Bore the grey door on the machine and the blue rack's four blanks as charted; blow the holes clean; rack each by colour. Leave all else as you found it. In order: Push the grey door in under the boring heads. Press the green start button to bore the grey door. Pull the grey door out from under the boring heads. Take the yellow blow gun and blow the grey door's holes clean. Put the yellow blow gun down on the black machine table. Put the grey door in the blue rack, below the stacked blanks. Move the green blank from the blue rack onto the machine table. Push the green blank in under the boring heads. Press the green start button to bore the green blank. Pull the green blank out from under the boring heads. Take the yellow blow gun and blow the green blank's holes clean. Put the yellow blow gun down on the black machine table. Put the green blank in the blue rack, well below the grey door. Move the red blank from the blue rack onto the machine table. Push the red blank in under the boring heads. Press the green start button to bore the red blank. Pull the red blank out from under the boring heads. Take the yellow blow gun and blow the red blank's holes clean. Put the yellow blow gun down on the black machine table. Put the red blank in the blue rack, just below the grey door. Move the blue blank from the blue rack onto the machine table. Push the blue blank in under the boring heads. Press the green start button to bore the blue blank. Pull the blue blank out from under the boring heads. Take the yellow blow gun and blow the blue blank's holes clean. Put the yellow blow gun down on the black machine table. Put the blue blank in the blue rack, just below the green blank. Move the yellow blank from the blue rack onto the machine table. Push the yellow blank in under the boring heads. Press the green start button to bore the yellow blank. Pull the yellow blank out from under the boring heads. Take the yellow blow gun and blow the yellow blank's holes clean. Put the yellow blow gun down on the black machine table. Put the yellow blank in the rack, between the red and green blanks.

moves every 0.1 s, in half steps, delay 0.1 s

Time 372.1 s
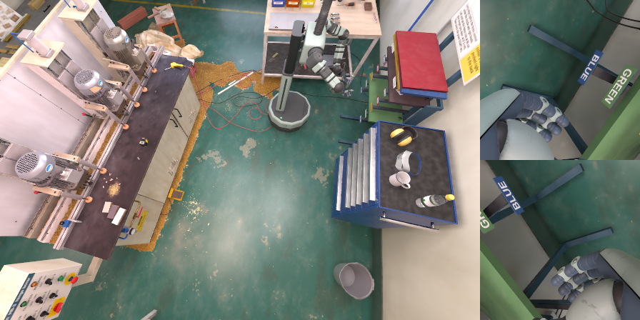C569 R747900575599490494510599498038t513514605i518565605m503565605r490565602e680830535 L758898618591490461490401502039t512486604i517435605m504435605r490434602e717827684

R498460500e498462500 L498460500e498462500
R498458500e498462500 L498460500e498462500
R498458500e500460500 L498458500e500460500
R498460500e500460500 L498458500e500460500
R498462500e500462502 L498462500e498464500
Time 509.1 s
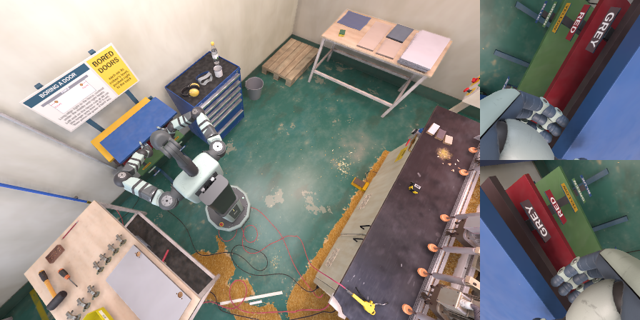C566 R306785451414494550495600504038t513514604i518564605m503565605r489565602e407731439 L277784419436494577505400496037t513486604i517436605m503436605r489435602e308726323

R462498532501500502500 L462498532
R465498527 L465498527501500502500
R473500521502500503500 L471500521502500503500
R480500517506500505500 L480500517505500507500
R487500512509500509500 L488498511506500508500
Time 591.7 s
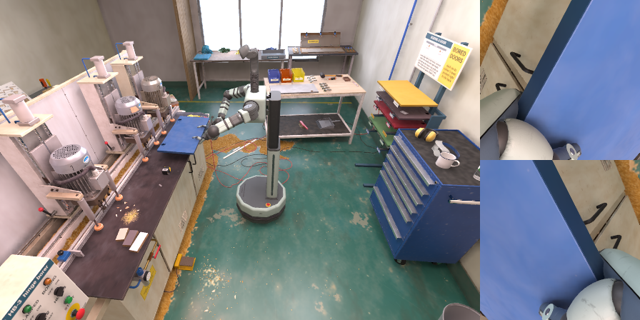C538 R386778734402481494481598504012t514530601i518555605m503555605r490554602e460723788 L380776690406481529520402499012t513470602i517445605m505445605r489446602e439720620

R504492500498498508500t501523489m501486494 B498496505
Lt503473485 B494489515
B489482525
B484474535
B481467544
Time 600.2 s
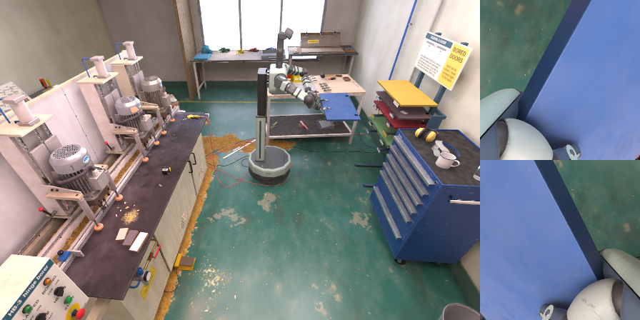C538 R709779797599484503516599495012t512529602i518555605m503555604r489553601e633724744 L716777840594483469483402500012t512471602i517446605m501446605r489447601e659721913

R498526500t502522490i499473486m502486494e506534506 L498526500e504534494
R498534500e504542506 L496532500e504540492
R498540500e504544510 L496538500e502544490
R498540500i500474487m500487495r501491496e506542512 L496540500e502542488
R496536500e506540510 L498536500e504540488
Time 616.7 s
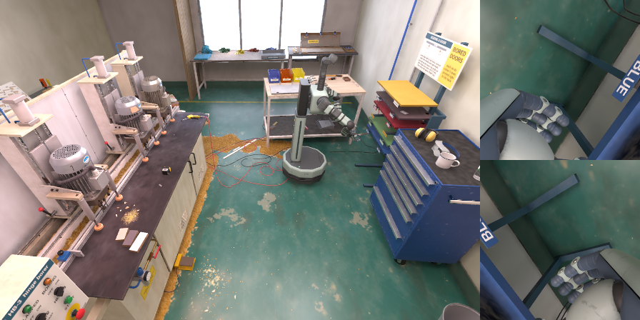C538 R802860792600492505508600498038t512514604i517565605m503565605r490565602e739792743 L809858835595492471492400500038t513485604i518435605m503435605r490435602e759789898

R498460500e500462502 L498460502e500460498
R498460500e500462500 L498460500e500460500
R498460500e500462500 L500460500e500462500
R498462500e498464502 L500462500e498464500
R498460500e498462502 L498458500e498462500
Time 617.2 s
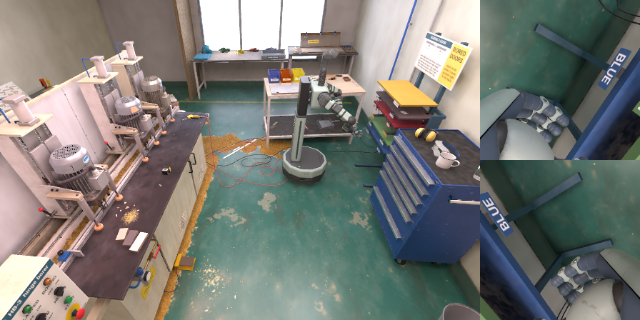C538 R802849792600492505508600498038t512514604i517565605m503565605r490565602e739781743 L809847835595492471492400500038t513485604i518435605m503435605r490435602e760778898

R498456500e500458500 L498454500e500458500
R498458500e500460500 L498458500e500460500
R498460500e500462500 L498460500e498462500
R498458500e500462500 L498460500e498462500
R498458500e500462500 L498458500e500460500
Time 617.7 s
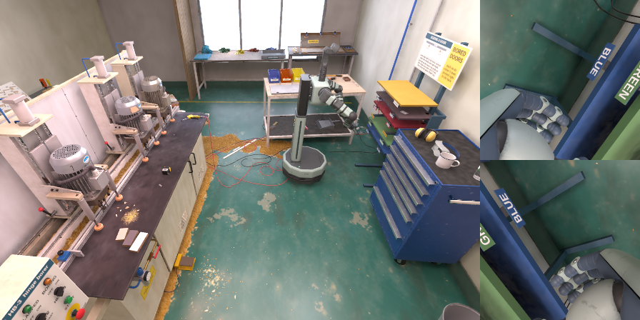C538 R802838792600492505508600498038t512514604i517565605m503565605r490565602e739770743 L809835835595492471492400500038t513485604i518435605m503435605r490435602e760767898

R498460500e500462500 L498460502e500462500
R498462500e500464502 L498462500e498464500
R498460500e498462500 L498460500e498464500
R498458500e498460500 L498458500e500460500
R498458500e500460500 L498458500e500460500
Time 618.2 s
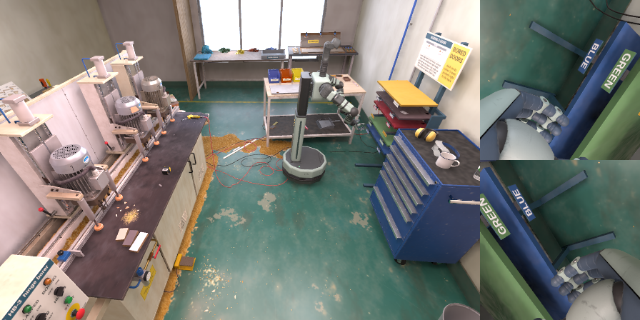C538 R802827792600492505508600498038t512514604i517565605m503565605r490565602e739759743 L809825835595492471492400500038t513485604i518435605m503435605r490435602e760756898

R498460500e500462502 L500458500e500462500
R498458500e500460500 L498458500e500460500
R498460500e498462502 L498462502e498462500
R498458500e498460500 L498458500e498460500
R498456500e500458500 L498456500e500458500
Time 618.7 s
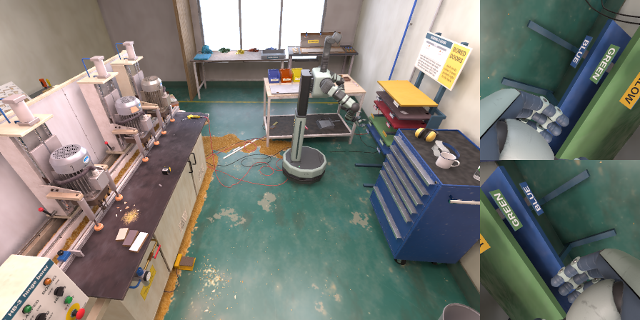C538 R802817792600492505508600498038t512514604i517565605m503565605r490565602e739748743 L809815835595492471492400500038t513485604i518435605m503435605r490435602e760745898

R498458500e500460500 L498458500e500460500
R498464500e498464502 L498464500e498464498
R498472500e498468506 L498470500e496468494
R498480500e498478506 L498480500e498478496
L498490500
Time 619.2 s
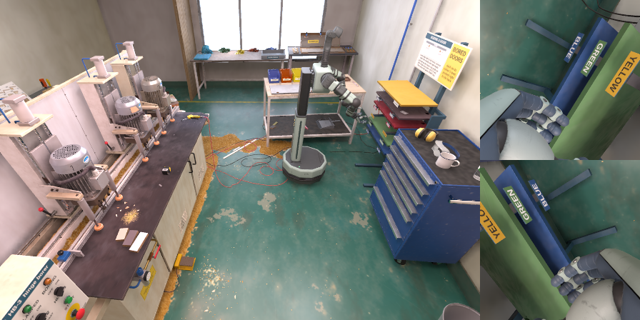C538 R802806792600492505508600498038t512514604i517565605m503565605r490565602e738737744 L809804835595492471492400500038t513485604i518435605m503435605r490435602e759734898

hold
hold
hold
hold
R504482500 L504484500
R514464497 L512468498
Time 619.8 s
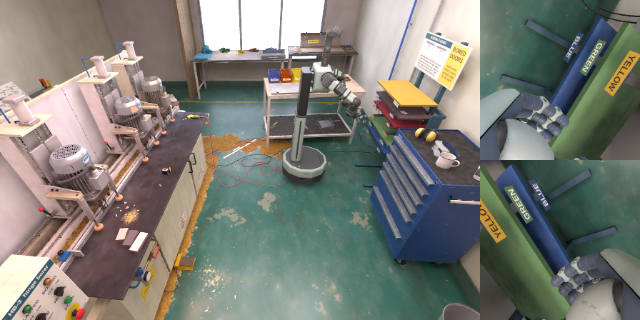C538 R802806792600492505508600498038t512514604i517565605m503565605r490565602e738736744 L809804835595492471492400500038t513485604i518435605m503435605r490435602e759733898

R526442495 L524446495
R536422491 L534426495
R544404490502498500500 L542410492498498502500
R548398490502498502500 L546404490
R548394490 L546400492
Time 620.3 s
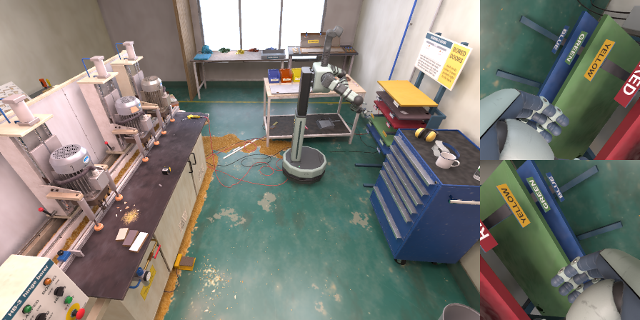C538 R811789790600492505508600498038t512514604i517565605m503565605r490565602e739727736 L816788834595493471492400500038t513485604i518435605m503435605r490435602e761726904

R546394488 L544400492
R542396490500498502500 L542400490500500502500
R538396493500498506500 L538400493500500506500
R530400495500500508500 L530402497500500508500
R522406495500500508500 L522408499500498508500
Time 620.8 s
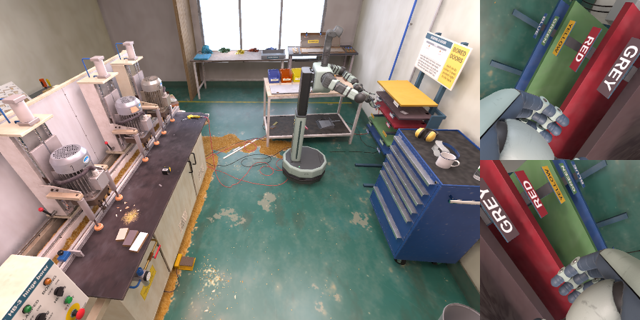C538 R824761788600495507505600499038t512514604i517565605m503565605r490565602e739718731 L829761831596494471494400501038t513485604i518435605m503435605r490435602e762719908

R514430497500500508500 L514428499502498506500
R506454500500500506500 L508452498502500506500
R502478500 L502476500
L500492500
L498498500
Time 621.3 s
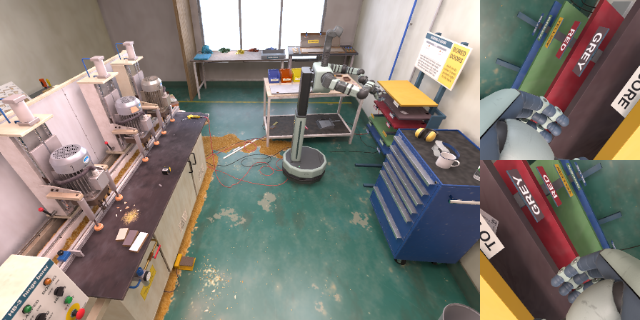C538 R828745787600500506500600500038t512514604i517565605m503565605r490565602e743711733 L833745831596500472500400500038t513485604i518435605m503435605r490435602e765714904

hold
R498498500 L498498500
R504496500 L506498498500500498500
R514496497500500496500 L514496495500500496500
R528498493500500494500 L528494491500500494500
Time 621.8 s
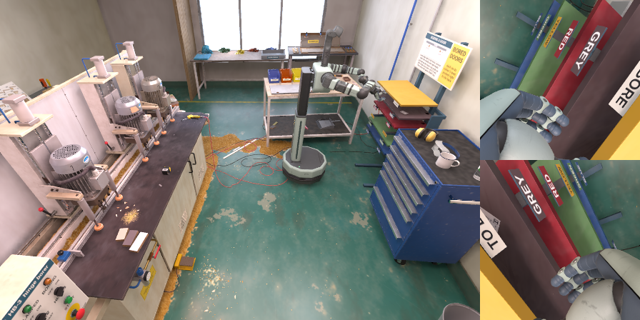C538 R829744787600499506501600500038t512514604i517565605m503565605r490565602e743711733 L834744831596499472499400500038t513485604i518435605m503435605r490435602e765714904

R540498489500502494500 L542494488500500492500
R548496490500500492500 L548494486500500492500
R552496490 L552494488500500494500
R554498490498500496500 L554496490
R556496492 L556496492
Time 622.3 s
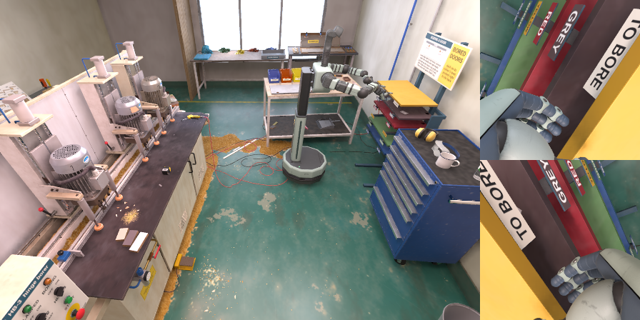C538 R842744784600494506506600500038t512514604i517565605m503565605r490565602e745711736 L847743827596494472493400500038t513485604i518435605m503435605r490435602e767712899

R556496494500500498500 L556498496
R552498494 L552498496498500498500
R544498494500500498500 L544498496
R536498497500500496500 L536500497500500496500
R526498499500500492500 L526500497500500492500
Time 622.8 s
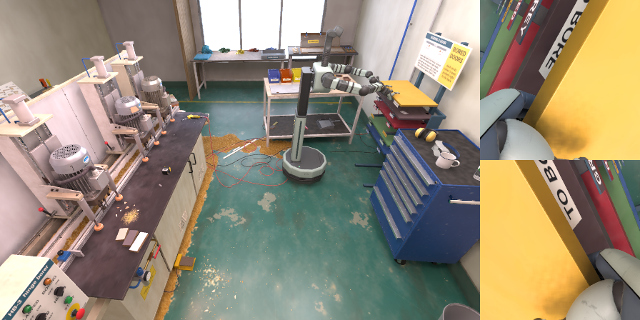C538 R857744782600492506508600499038t512514604i517565605m503565605r490565602e750709745 L862743826596492472492400501038t513485604i518435605m503435605r490435602e769710890

R518500497500500490500 L518502497500500490500
R512498498498500490500 L510502500500500490500t499501500
R508500500498500492500 L506504500500500492500
L504506502
hold
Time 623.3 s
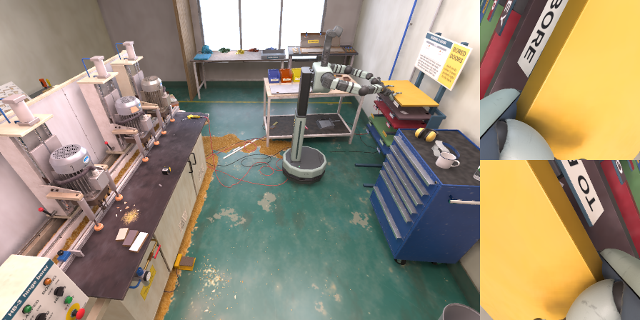C538 R860744782599485506516599498038t512514604i517565605m503565605r490565602e751711748 L866742825595485472484401501039t512487604i518435605m503435605r490435602e769711886

Rt501500501 Lt500499501
hold
hold
L498506502498500498500t500498500
R500502500 Lt500497500
hold
Lt501497500
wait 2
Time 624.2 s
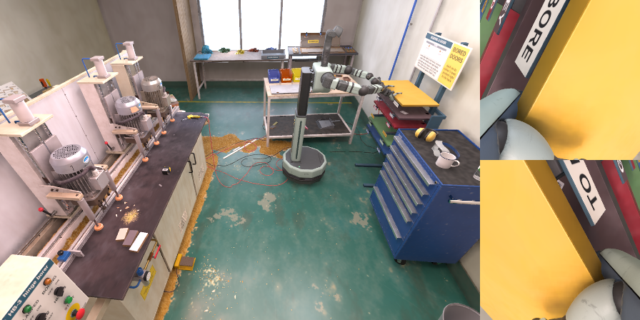C538 R861744782599485506515599498038t513514605i517565605m503565605r490565602e751711748 L866742825595485472485401501038t513486605i518435605m503435605r490435602e769711886

Ri500497500m500497500r500496500 Lt500499499i500503500m500503500r500504500
Ri500495500m500495500r500495500 Li500505500m500505500r500505500
Ri500495500r500495500 Lr500505500
Ri500495500m500495500r500495500 Lt500500501i500505500m500505500r500505500
Ri500495500m500495500r500495500 Lt500501500i500504500m500505500r500505500
Ri500495500m500495500r500495500 Li500504500m500505500r500505500
